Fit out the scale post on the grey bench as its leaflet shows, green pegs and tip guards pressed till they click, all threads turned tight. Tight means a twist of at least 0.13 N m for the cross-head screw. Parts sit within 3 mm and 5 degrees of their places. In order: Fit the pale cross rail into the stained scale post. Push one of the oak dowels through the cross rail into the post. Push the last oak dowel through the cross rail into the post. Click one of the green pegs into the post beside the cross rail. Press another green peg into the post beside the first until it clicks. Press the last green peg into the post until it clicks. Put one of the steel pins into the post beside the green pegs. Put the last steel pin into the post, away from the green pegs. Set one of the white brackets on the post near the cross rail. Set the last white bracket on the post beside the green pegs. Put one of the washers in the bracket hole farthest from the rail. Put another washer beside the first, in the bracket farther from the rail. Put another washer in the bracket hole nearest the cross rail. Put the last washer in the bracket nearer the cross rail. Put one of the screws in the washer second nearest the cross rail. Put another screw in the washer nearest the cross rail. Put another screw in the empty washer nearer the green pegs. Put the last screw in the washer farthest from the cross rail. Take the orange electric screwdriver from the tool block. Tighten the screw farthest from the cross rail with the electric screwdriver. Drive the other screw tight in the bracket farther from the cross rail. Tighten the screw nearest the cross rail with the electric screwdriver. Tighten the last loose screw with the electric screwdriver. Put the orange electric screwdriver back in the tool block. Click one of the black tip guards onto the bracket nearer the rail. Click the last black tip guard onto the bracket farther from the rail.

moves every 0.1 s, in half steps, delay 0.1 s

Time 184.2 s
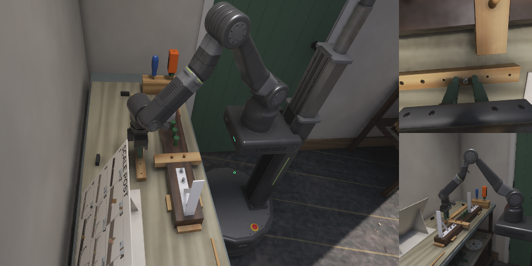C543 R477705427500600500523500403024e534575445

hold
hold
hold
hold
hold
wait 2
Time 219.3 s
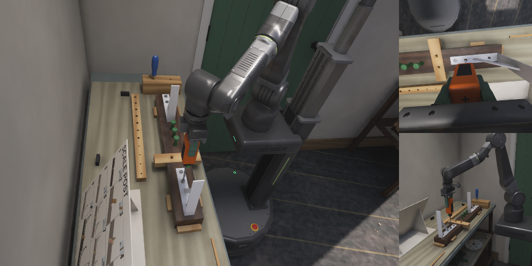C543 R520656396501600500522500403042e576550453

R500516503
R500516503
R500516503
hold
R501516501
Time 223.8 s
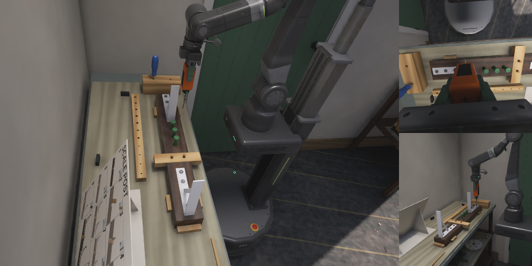C543 R512648491501600499524499403042e590542486

R471494607
R470496605
R468496607
R467496605500502500500
R466496604
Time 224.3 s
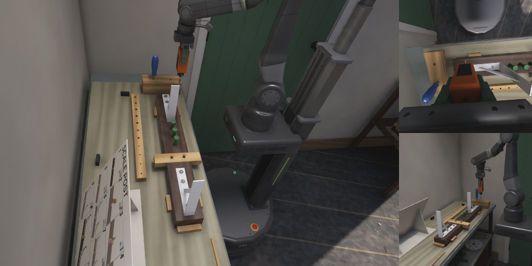C543 R504648519501600500523500403042e578544491

R463498603
R466502601
R472508581
R480510557
R489510529
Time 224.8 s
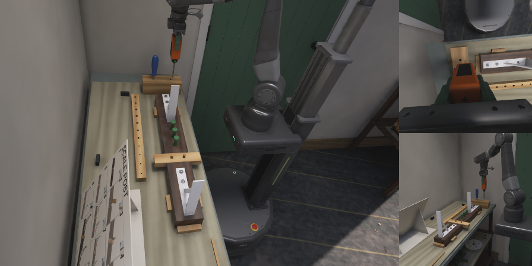C543 R497649543501600499522499402042e566548499

R497510508
R501504499
R503500497
hold
hold
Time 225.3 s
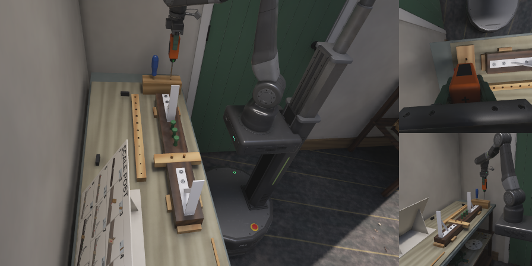C543 R495651547501600500522500402042e563549502

hold
hold
R503496497
R503496494
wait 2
R503496497
hold
R503500497
R503508497
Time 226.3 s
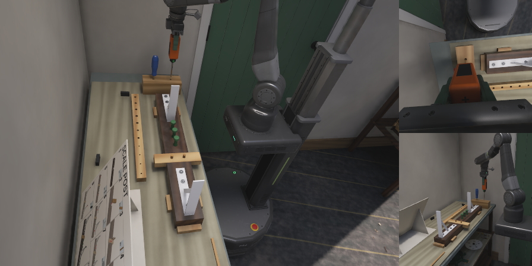C543 R495651546501600500522500402042e563549501

R503514497501500501500
R503510497
R503504497
R503502497
R501504499
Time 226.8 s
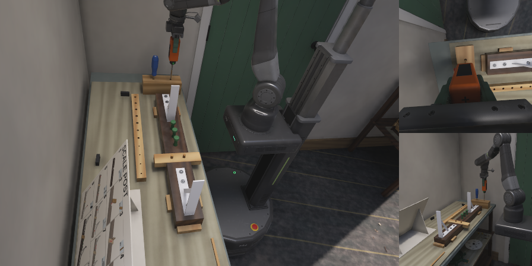C543 R495654546500600500522500402042e562549501

R501506499
R501506499
hold
hold
hold
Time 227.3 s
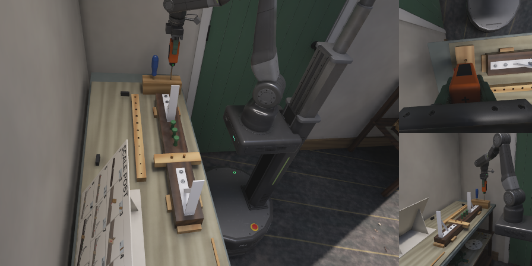C543 R495656546500600500522500402042e561550502

R503518497
R503540497
R501550499
R501546499
R503534497
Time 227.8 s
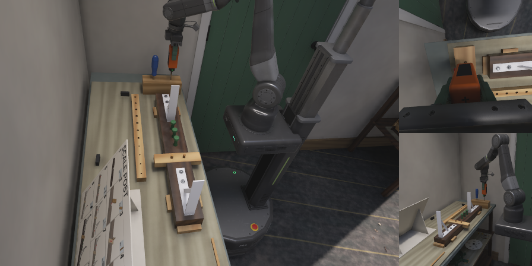C543 R495665546500600500522500402042e558551503

R503522497
R504512499
R503504500
R501500499
hold
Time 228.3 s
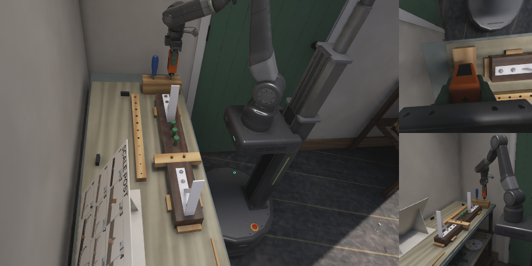C543 R495670546500600500522500402042e554553505

hold
hold
R501498499500500500530
hold
hold
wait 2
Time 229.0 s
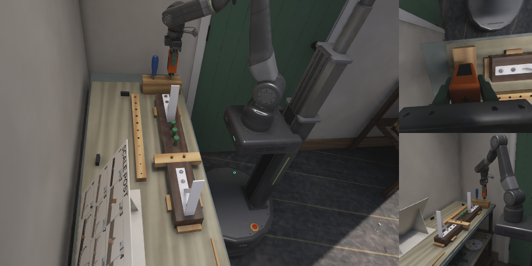C543 R495670546500600500522500402069e554553505

hold
hold
hold
R503474497
R503450497
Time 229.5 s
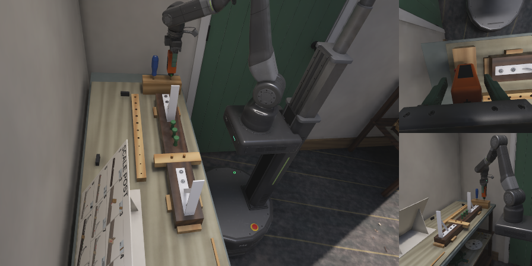C543 R495669546500600500522500402072e555553504

R504430499
R500428497
R482448492
R459476486499500501500
R431496477498502504500
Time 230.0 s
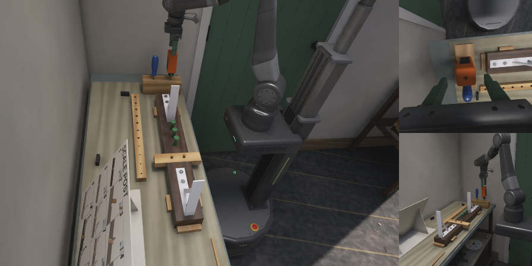C543 R493655545500600500522500402072e561550502

R413508466500504506460
R408522460498504507460
R411534460498504507460
R421550462500504508500
R429564462500504508462
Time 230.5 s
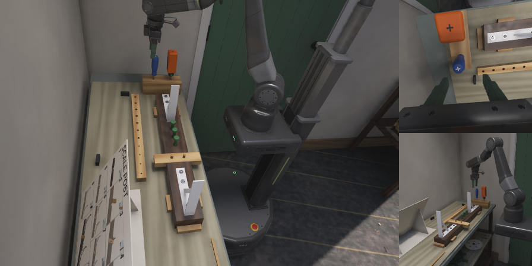C543 R469660536495600499519500402055e547556501

R439574464498504510500
R446580466498504510500
R453586470498504507500
R456588473498502507500
R453590476500504508500
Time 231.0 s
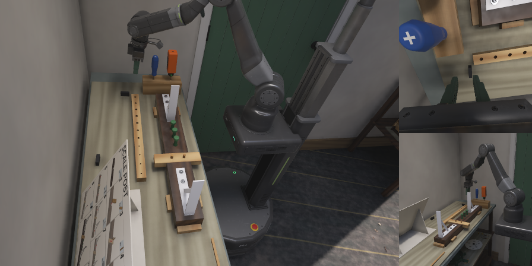C543 R454682527489599498515500401028e531567499

R455588479500504508500
R465580483498504507500
R476568489498502507500
R489544494
R499522499
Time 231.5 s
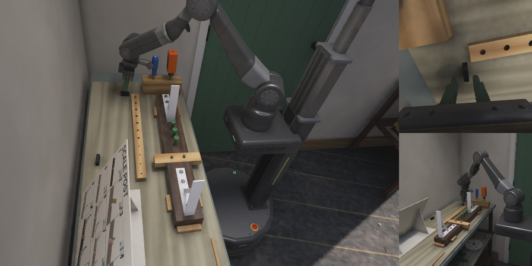C543 R444703523483599498513500401028e517581499

hold
R503500500
hold
hold
R503510497
R503522497501498501500
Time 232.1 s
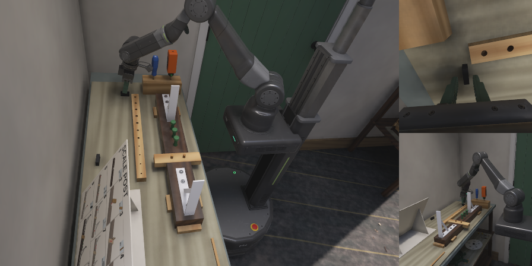C543 R443706523483598498513500401028e515583499

R503526497
R503520497
R501510499
hold
hold
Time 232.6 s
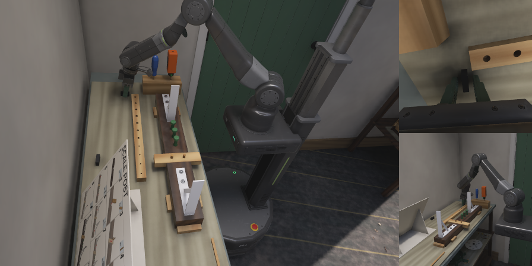C543 R443710523482598498513500401028e513585499

R503498500500500500472
hold
hold
hold
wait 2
R501498499
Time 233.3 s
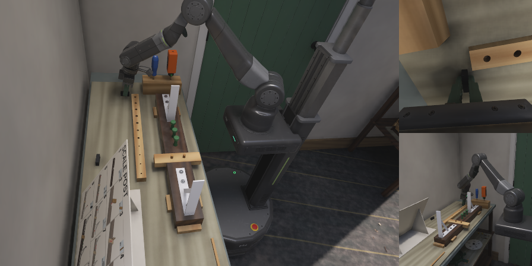C543 R444711523483598498513500401011e513585499

hold
hold
R501492499
R503482494
R505458479
R510436458
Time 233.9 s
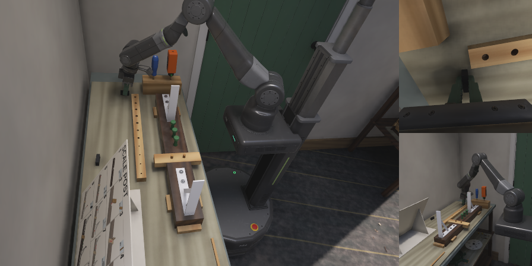C543 R444708522483598498513500401011e514584499

R519430436
R527438420
R530444412
R535450409
R540454408
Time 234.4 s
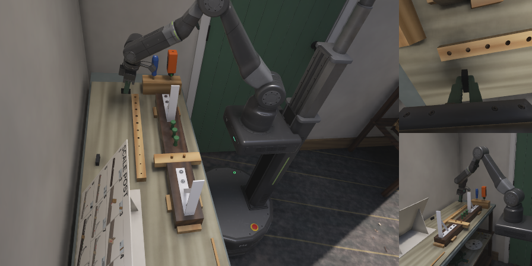C543 R449692503482598498513501401011e524572489

R543456408
R544460407
R545462408
R547464410
R550464410
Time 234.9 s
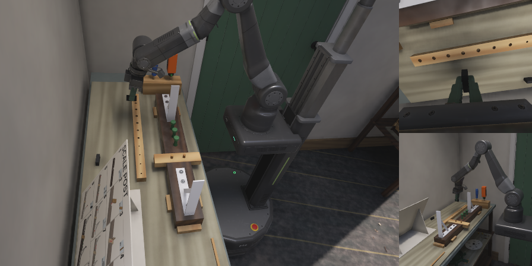C543 R462680476482598499513501401011e541560475

R551466408
R551468408
R550468410499498499500
R552468410
R552468410500498497500
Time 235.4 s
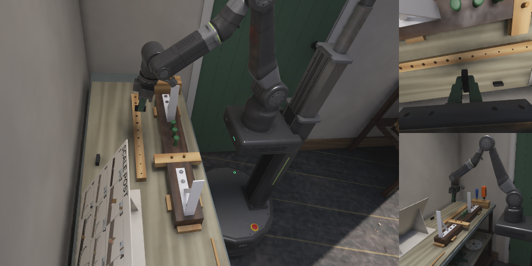C543 R475671451483598498514501401011e554554466

R554470411500496497500
R552470410
R554470411497498497500
R554470411499496496500
R554470411
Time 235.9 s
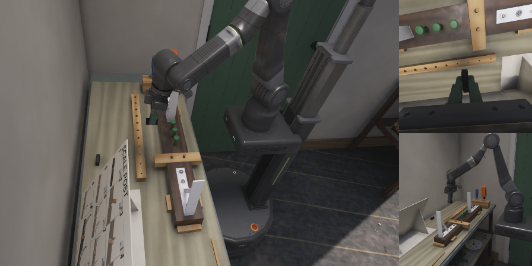C543 R489664426485599498517501401011e565551460

R552470410500498497500
R552472410500496497500
R554472411
R554472411500498497500
R554472411499498496500
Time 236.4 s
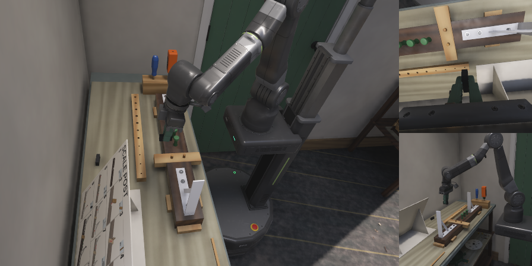C543 R502657404486599498519501402011e571551455

R552472410499496496500
R551470411
R551472411499496499500
R551474411
R551474414499498499500
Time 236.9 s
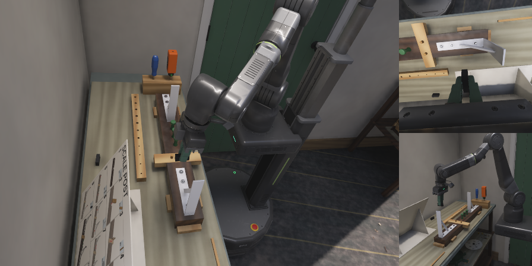C543 R516649379489599498522501402011e576553446

R542480428
R530486447
R516498474
R506506492
R501506501
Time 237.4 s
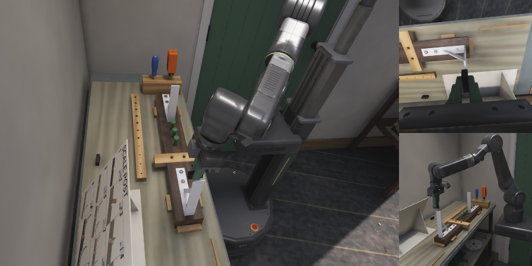C543 R524647365489599498522500403011e578556438

hold
hold
R500498503
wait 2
R501498504
R498498507
hold
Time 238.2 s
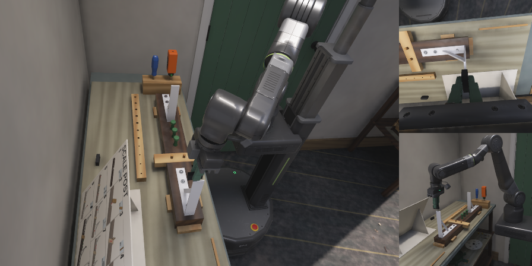C543 R524647365489599498523500403011e578556438

hold
hold
R510502505485500492500
R517506506472500485500
R515504510465498480500
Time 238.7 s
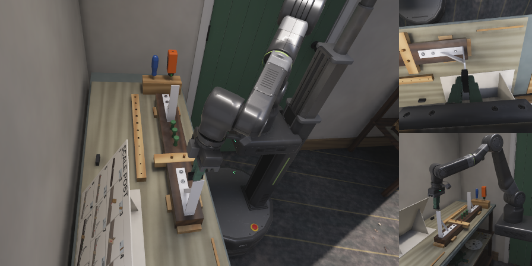C543 R525648365493599491522493403011e578555440

R510506507465498480500
R504506507465498483500
R501504504465498489500
R501502504478500494500
R501502504
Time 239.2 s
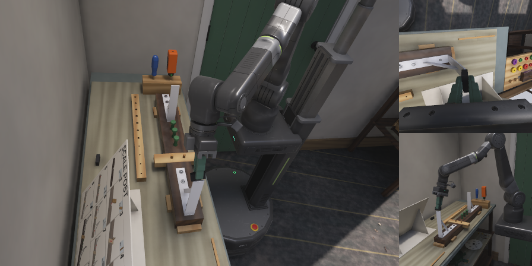C543 R526650366507592461521460411011e577551450

R501502501
R501500499
R501498499501500501500
R501500499506500503500
R501500499517500503500
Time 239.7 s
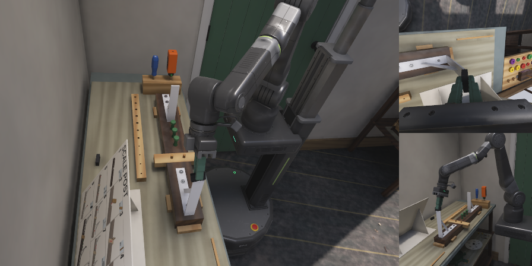C543 R526650366506592462521461410011e577551450

R504502499530500505500
R504502499535500508500
R504502499535498508500
R506500500532500508500
R506502500529500508500
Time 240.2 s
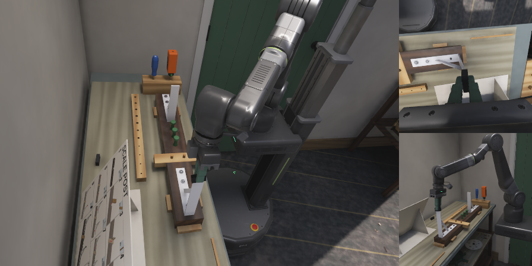C543 R527651365500600491522491403011e577555440

R504504502518500508500
R503506503504500510500
R503506503495500518500
R503504503494500525500
R503502503495500518500
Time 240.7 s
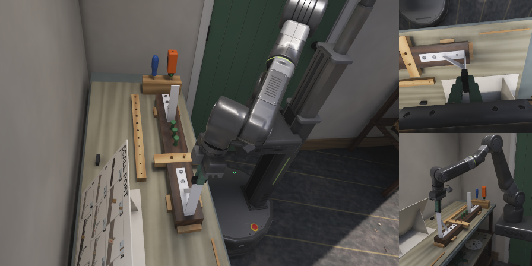C543 R527652365486599497522500403011e580555438

hold
R500498503
hold
R500500503
R500508503
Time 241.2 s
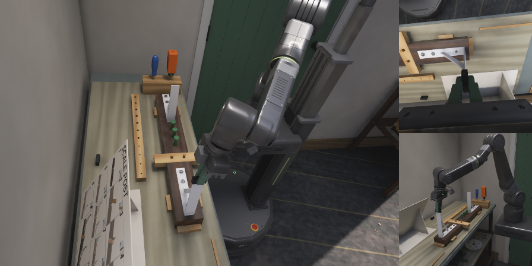C543 R527652365483598496522500403011e581555439

R500514503
R501516501
R501516501
R501516501
hold
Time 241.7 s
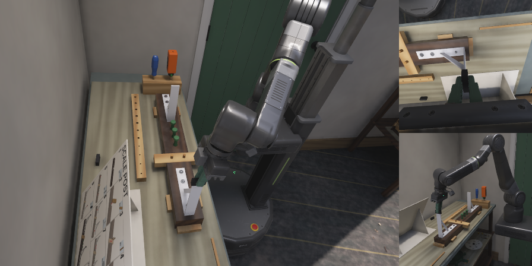C543 R527655365482598495522499402011e581555438

hold
hold
R501514501
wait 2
R501508501
R501502501
R501498501
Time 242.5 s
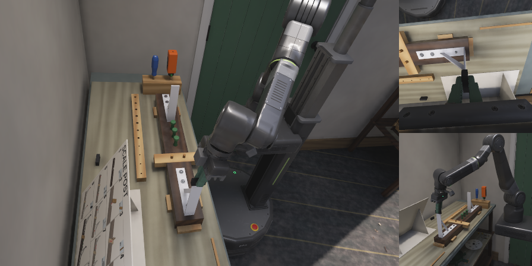C543 R527655365482598496522500402011e581556438

R501496501
R501494501
hold
hold
R501496501500500500517
R501498501
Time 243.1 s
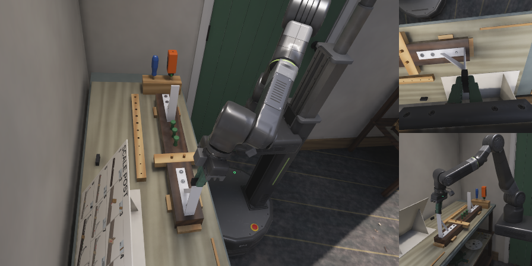C543 R527655365483598496522500402011e581556438

hold
hold
hold
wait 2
R500482503
R497464506500498500500
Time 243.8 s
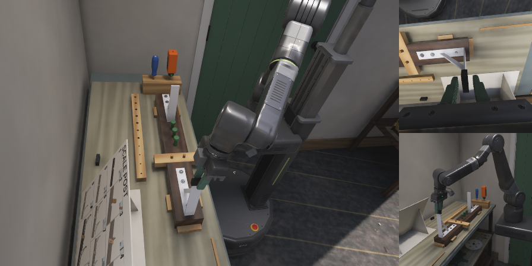C543 R527653365483598496522500402028e581555438

R485460519500490500500
R465470536500480500500
R443488553500470500500
R427508566500464500500
R420526567500462500500
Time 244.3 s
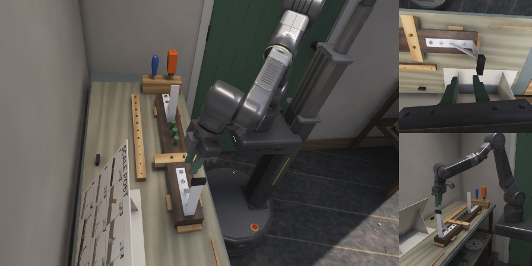C543 R518648374484598493539500408028e579553444

R419536562500462500500
R420544558500462500500
R422548557501462501500
R422552554501462501500
R422554551499460501500
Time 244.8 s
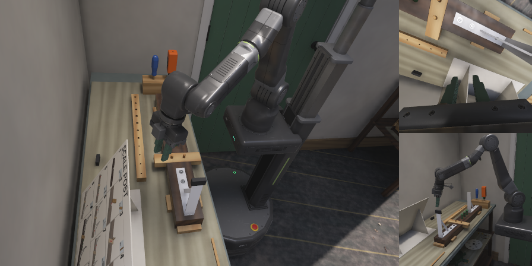C543 R496659389488599488568500427028e567555447

R421554550500460500500
R421554547501462501500
R422556546501462501500
R422556546499462501500
R419556545499462501500
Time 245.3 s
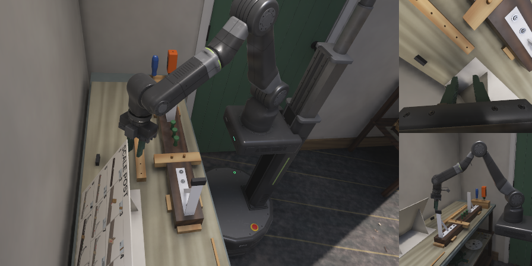C543 R475675401493599485590500456028e550563445

R418556544500462500500
R419556543501462501500
R419556540500462503500
R421558538499462501500
R422560537500462500500
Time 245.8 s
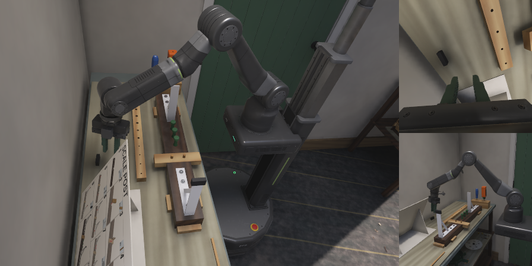C543 R452690412498598483600500491028e529579446

R435560530501466501500
R454556521500472503500
R478538512499484501500
R494520505500494500500
R501506501
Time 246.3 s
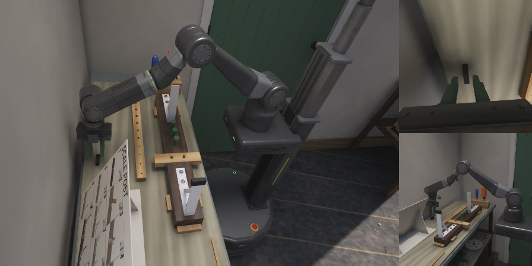C543 R439704418503598483599500515028e515596447

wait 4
R503498500
hold
R503498500
hold
hold
R503510500
R503524500
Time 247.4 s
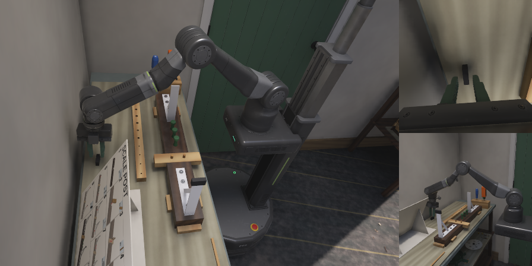C543 R440705418503599483599500515028e514596447

R503526500
R501520501
R503510503
hold
hold
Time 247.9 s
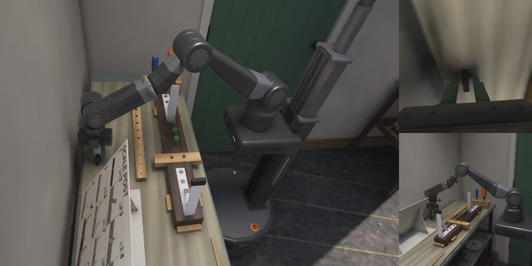C543 R440710418503599483599500515028e513599446

R501498501499500501472
hold
hold
hold
hold
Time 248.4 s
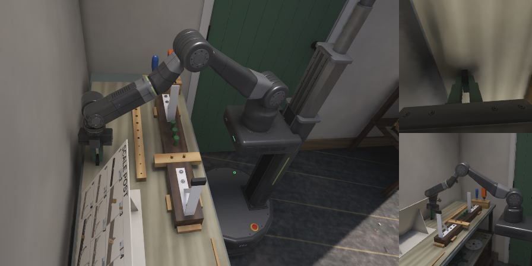C543 R440710418502598483599500515011e513599446

hold
R503492500
R504482502500502500500
R514458509501514499500
R528436518501528499500
R540426528501534499500
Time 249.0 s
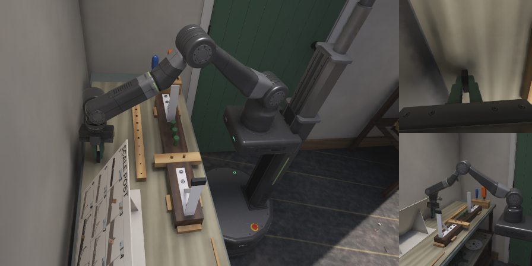C543 R442702420501599483600500504011e517592448

R550428536501536499500
R552434541501538499500
R555436544501538499500
R557438546503538497500
R556438549503538497500
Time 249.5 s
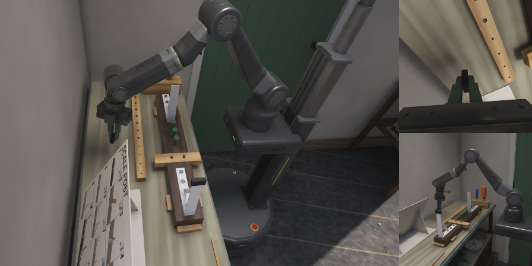C543 R456685430496599485595499470011e532571456

R555440550501538499500
R556442551501538499500
R556444551503538497500
R555444553503538497500
R556444554501538499500
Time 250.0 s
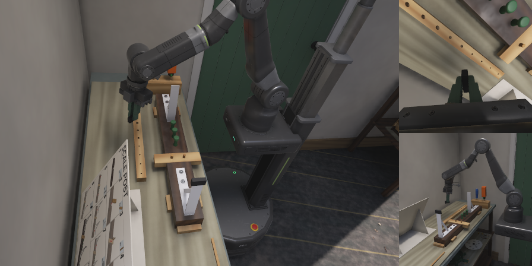C543 R470671442493599488581499441011e546559463

R558446556501538499500
R556448557503538497500
R555448558503538497500
R555448558501538499500
R558450558501538499500
